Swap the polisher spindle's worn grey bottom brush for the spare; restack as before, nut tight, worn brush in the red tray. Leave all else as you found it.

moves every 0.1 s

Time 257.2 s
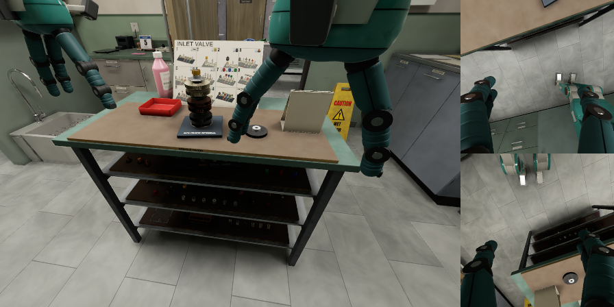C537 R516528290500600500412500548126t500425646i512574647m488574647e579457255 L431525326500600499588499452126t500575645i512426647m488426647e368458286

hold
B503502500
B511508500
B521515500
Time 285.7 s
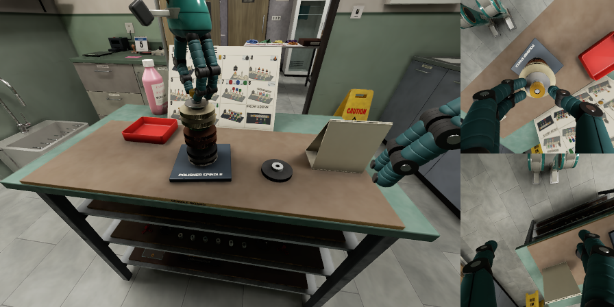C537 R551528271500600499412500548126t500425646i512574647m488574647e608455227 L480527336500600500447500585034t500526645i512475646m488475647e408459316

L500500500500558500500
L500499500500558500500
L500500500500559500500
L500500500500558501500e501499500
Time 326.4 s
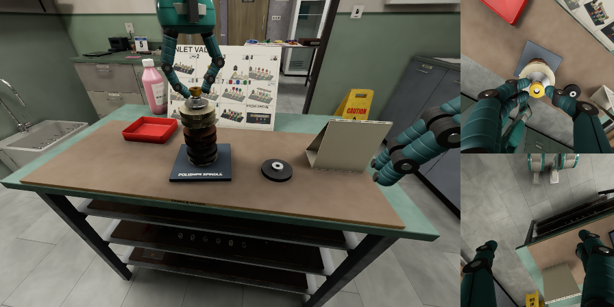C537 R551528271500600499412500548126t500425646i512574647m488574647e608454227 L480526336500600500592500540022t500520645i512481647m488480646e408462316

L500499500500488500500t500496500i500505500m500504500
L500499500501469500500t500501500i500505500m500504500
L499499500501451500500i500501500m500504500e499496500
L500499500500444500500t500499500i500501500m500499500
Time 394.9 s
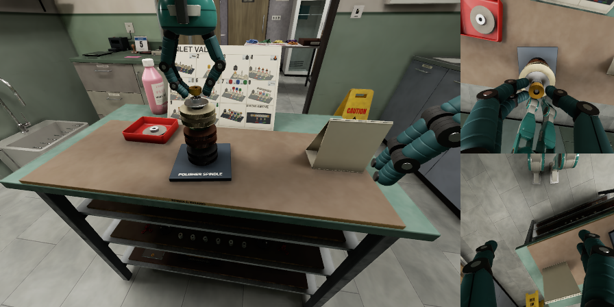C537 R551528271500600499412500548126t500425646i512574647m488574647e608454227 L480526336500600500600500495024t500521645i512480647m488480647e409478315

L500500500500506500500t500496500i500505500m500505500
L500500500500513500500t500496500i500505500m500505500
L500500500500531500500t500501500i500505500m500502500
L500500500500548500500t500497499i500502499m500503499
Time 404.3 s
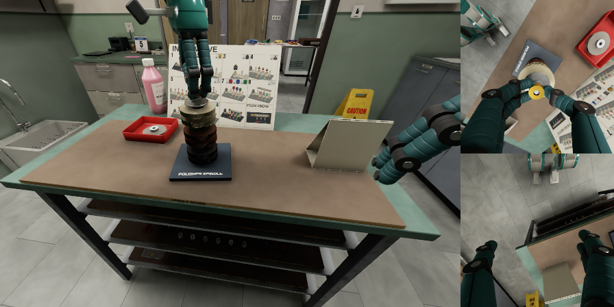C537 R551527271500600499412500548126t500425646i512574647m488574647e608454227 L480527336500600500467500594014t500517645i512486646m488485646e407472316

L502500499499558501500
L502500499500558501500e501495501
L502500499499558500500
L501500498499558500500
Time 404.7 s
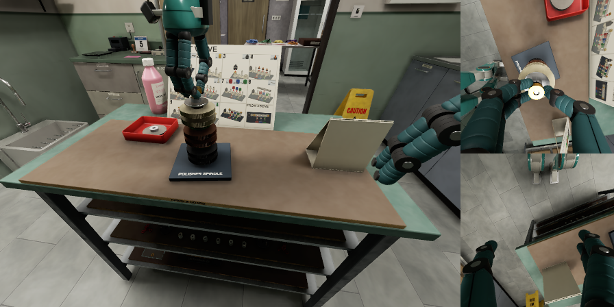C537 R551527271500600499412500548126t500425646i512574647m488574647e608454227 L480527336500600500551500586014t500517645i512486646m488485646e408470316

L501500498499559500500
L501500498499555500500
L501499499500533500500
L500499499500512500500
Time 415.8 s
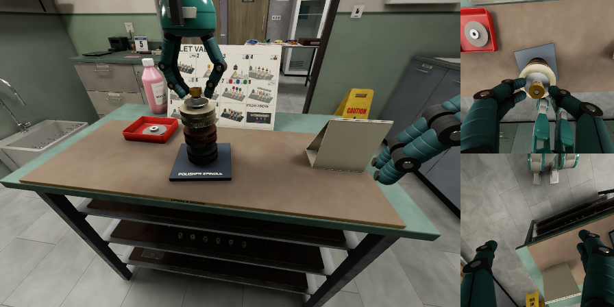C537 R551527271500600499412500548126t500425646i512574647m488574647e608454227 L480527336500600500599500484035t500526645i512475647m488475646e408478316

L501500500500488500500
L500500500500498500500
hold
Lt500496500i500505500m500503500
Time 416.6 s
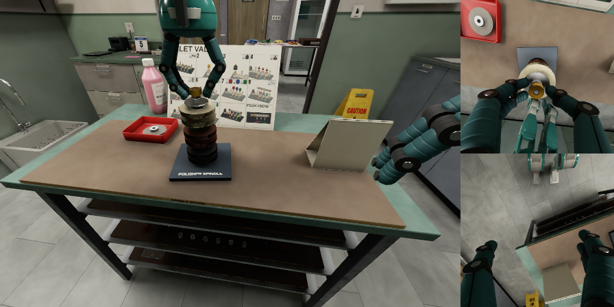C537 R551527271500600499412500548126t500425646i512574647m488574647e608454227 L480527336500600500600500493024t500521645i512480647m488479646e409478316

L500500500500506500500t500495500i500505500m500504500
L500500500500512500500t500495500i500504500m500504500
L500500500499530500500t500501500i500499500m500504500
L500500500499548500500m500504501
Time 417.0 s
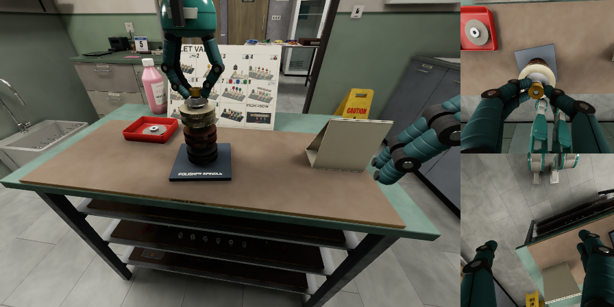C537 R551527271500600499412500548126t500425646i512574647m488574647e608454227 L480527336500600500595500469018t500518646i512483647m488483646e409478316

L500500500500557500500t500495498i500504498m500501499
L500500500500558500500t500486495i500510497m500506498e499493500
L500500500500558501500t500479492i500515495m500511495
L500500501500558501500t500482493i500513496
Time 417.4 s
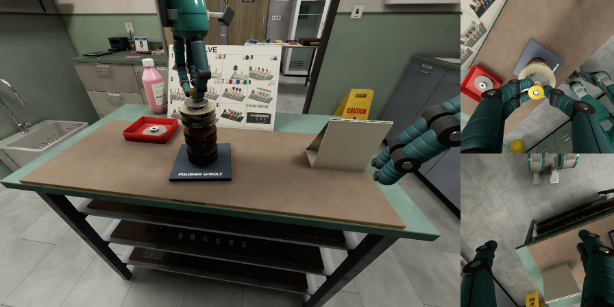C537 R551527271500600500412500548126t500425646i512574647m488574647e608454227 L480528335500600500537500407015t500517645i512485646m488484646e408476316

L500500501499558500500t500482492i500514495m500512495
L500499501499558500500t500481492i500514495m500513495
L500499501499558500500
L501499501500558500500
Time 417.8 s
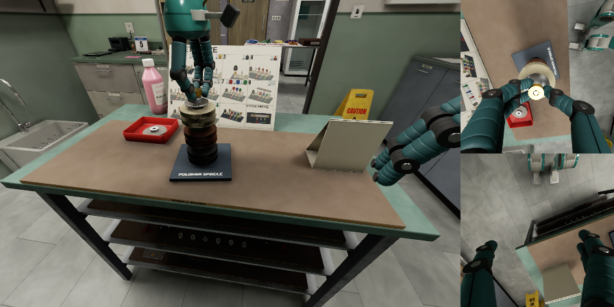C537 R551528271500600499412500548126t500425646i512574647m488574647e608454227 L480528335500600500452500412014t500516645i512486646m488484646e408475316

L501499501500558500500
L501499501500558500500e500494501
L502499501499557500500
L502499501499557500500
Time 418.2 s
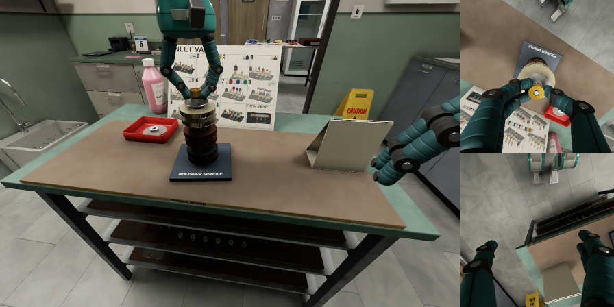C537 R551528271500600499412500548126t500425646i512574647m488574647e608454227 L480527335500600500402500480014t500517646i512486646m488485646e408473316

L502499501500558500500
L502499500500559500500
L502499500500558500500
L502499500499558500500
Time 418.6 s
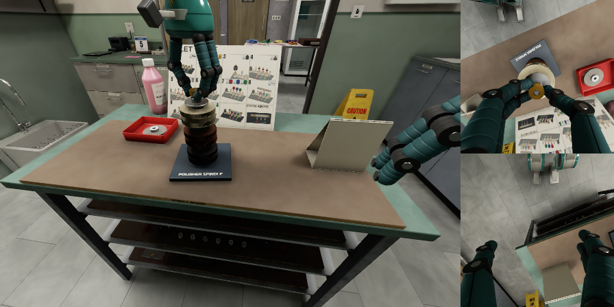C537 R551527271500600499412500548126t500425646i512574647m488574647e608454227 L480527336500600500422500563014t500517646i512486646m488485646e407473316

L502499499499558500500e501495501
L502499499500559500500
L502499499500559500500
L502499499499558500500
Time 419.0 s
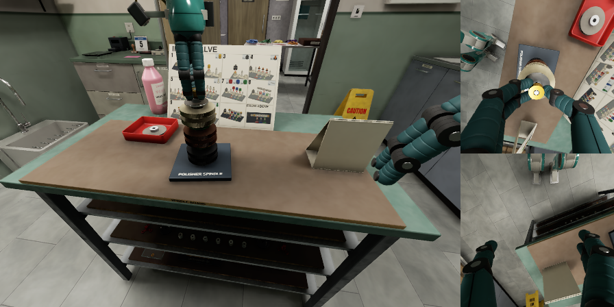C537 R551527271500600499412500548126t500425646i512574647m488574647e608454227 L480527336500600500499500600014t500517646i512486646m488485646e407471316

L502499499499558500500
L501499498500559500500
L501499498500558500500
L501500498499553501500e501495501
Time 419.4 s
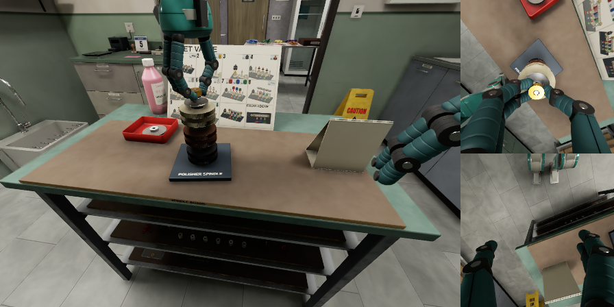C537 R551527271500600499412500548126t500425646i512574647m488574647e608454227 L480527336500600500577499564014t500516646i512485646m488485646e407471316

L500499499499533501500
L500499499500513500500
hold
hold
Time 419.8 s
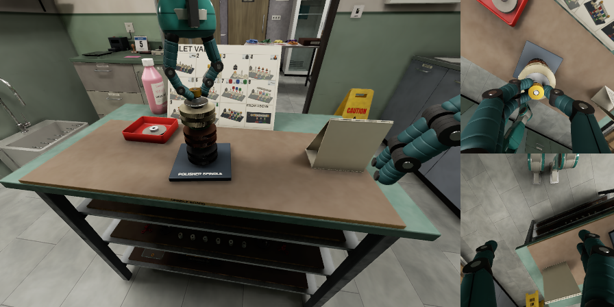C537 R551527271500600499412500548126t500425646i512574647m488574647e608454227 L480527336500600500592500538014t500516646i512485646m488485646e407470316

L500499499500499500500t500485494i500511496m500509497
L500499499500498500500t500495498i500504499m500503499
L500499499500495500500t500501500i500499500m500499500
L500500499500488500500t500502500i500498500m500498500
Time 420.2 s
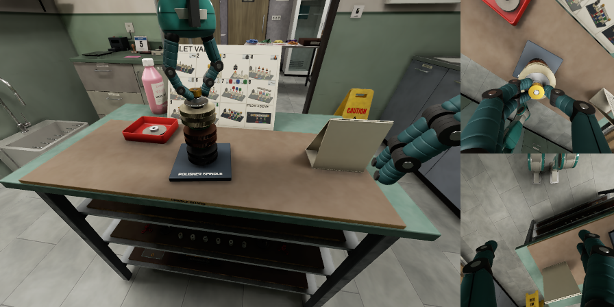C537 R551527271500600499412500548126t500425646i512574647m488574647e608454227 L480527336500600501590500544017t500518646i512484647m488483646e407470316

L500500499500470500500t500503500i500497500m500497500
L500500499500452500500t500504500i500496500m500496500
L500500500500444499500t500508500i500491500m500493500
L500500500500442499500t500507499
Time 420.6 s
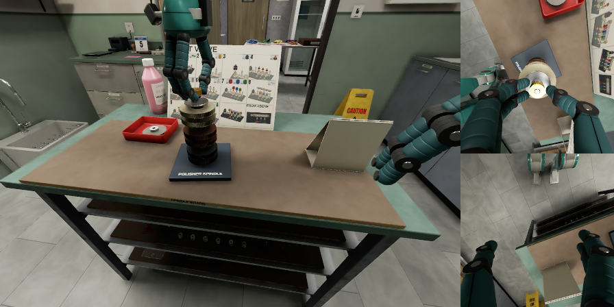C537 R551527271500600499412500548126t500425646i512574647m488574647e608454227 L480527335500600500539500592029t500524646i512478647m488479646e407471316

L500500500500442500500t500504499i500494500m500495500
L500500500501442500500i500498500
L500500501501442500500e500499500
L500500500500441500500
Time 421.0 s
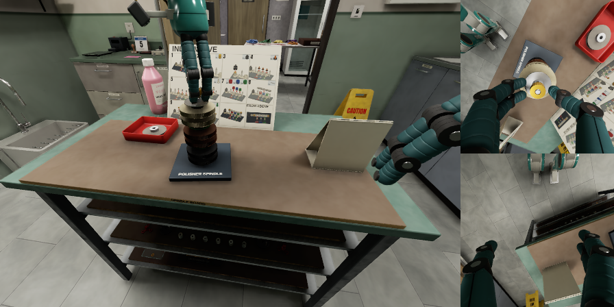C537 R551527271500600500412500548126t500425646i512574647m488574647e608454227 L480527336500600500453500589035t500527645i512475647m488475646e408472316

L500499500500441499500
L500500500501442499500
L500500500501442500500
L500501500500442500500
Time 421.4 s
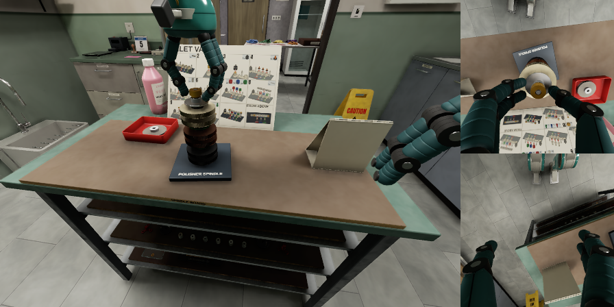C537 R551527271500600499412500548126t500425646i512574647m488574647e608454227 L480527335500600500402500521035t500527645i512475647m488475647e408473316

L500500500500441500500
L500500500501441500500e500500500
L500500500501442499500
L500499500501443499500
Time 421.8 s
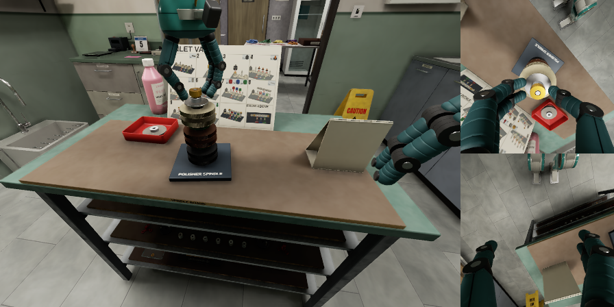C537 R551527271500600500412500548126t500425646i512574647m488574647e608454227 L480527335500600500422500437035t500527645i512475647m488475647e408474316

L500500500500442500500
L500500500500441500500
L500500500501442499500
L500500500501442499500
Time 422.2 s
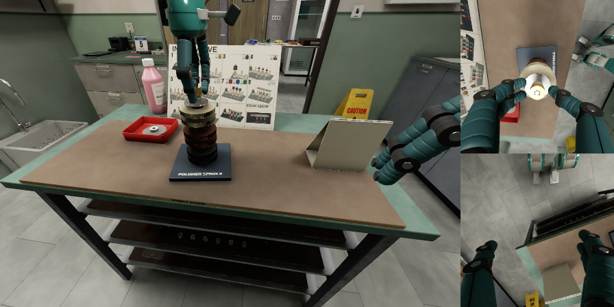C537 R551527271500600499412500548126t500425646i512574647m488574647e608454227 L480527335500600500500500400035t500527645i512475647m488475647e408476316

L500500500500442500500e500501500
L500500500500442500500
L500500500501442500500
L500500500501442500500
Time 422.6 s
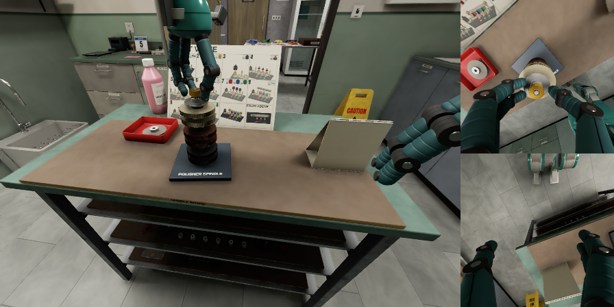C537 R551527271500600499412500548126t500425646i512574647m488574647e608454227 L480527336500600500577500436035t500527645i512475647m488475647e408477316

L500500500501442499500
L500500500501446499500
L500500500500466500500
hold
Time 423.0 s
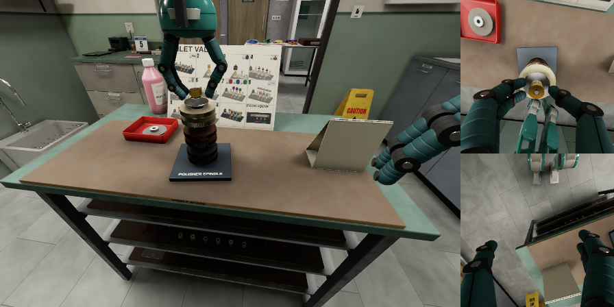C537 R551527271500600499412500548126t500425646i512574647m488574647e608454227 L480527336500600500600500494035t500527645i512475647m488475647e409479315

hold
L500500500500500500500
hold
Lt500497500i500505500m500504500
Lt500496500m500505500
L500500500500501500500i500505500
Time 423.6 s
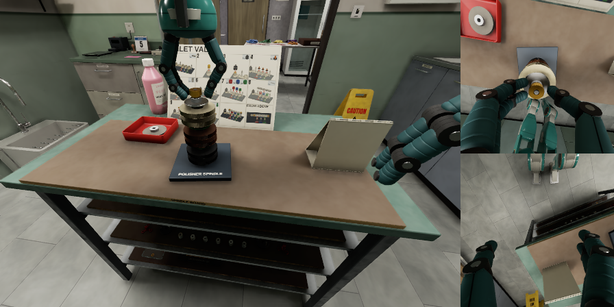C537 R551527271500600499412500548126t500425646i512574647m488574647e608454227 L480527336500600500600500494029t500524645i512478647m488478647e409479315

L500500500500502500500t500496500i500505500m500505500
L500500500500502500500t500496500i500505500m500505500
L500500500500506500500t500496500i500505500m500505500
L500500500500513500500t500496501i500506500m500505500
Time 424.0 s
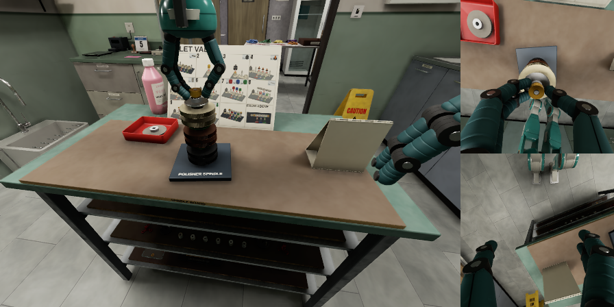C537 R551527271500600499412500548126t500425646i512574647m488574647e608454227 L480527336500600500599500486019t500520645i512483647m488483647e409479315

L500500500500530500500t500496501i500506500m500505500e499494500
L500500500500548500500t500499500i500502499m500501500
L500500500499556500500t500489495i500510496m500508497
L500501500499557501500t500477488i500518491m500517492
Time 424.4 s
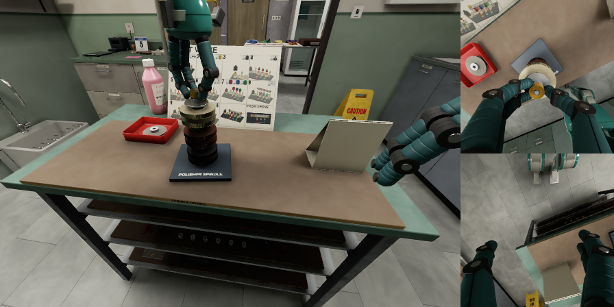C537 R551528271500600499412500548126t500425646i512574647m488574647e608454227 L480528336500600500566500425016t500518645i512485647m488485647e408477315

L501500500500558501500t500470483i500524488m500523489
L500499500500558500500
L500499500499557500500m500523489
L500499501499557500500i500522490
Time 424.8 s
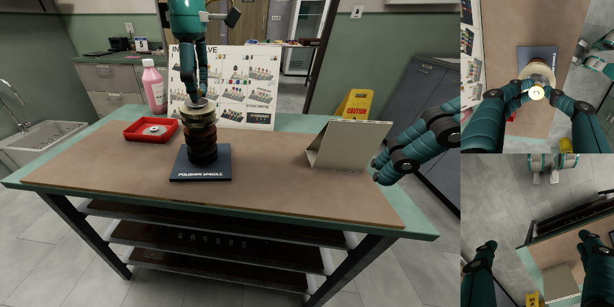C537 R551528271500600500412500548126t500425646i512574647m488574647e608454227 L480528335500600500485500401013t500516644i512487646m488486646e408476316

L500499501499558500500e499493501
L500499501500557500500
L501499501500557500500
L501499501499558500500
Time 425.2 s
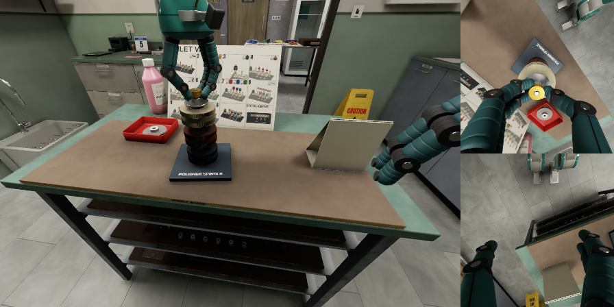C537 R551527271500600500412500548126t500425646i512574647m488574647e608454227 L480528335500600500415500448013t500517644i512488646m488486646e408474316

L501499501499558500500
L501499501500557500500
L502499501500558501500
L502499501500558501500
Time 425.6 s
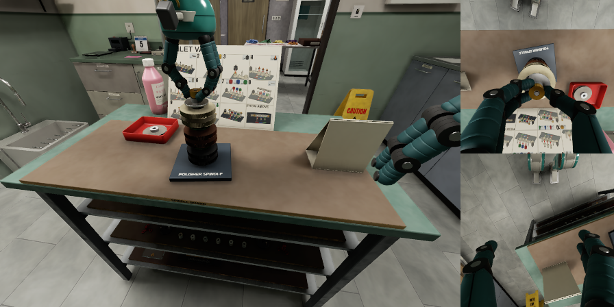C537 R551527271500600500412500548126t500425646i512574647m488574647e608454227 L480528335500600500405500533013t500517644i512487646m488486646e408473316

L502499500499557500500e501494501
L502499500499557500500
L502499500500558500500
L502499500500558500500
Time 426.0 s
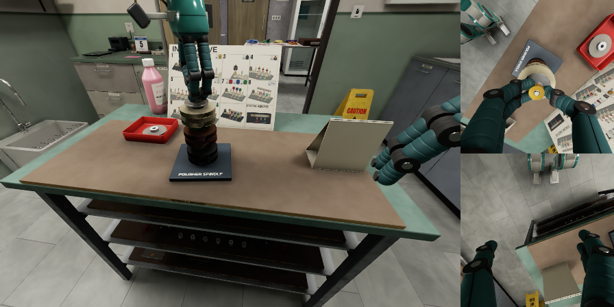C537 R551527271500600499412500548126t500425646i512574647m488574647e608454227 L480528336500600500464500593013t500517644i512487646m488486646e407472316

L502499499500558500500
L502499499499558500500
L502499499499558501500
L502499499500556501500
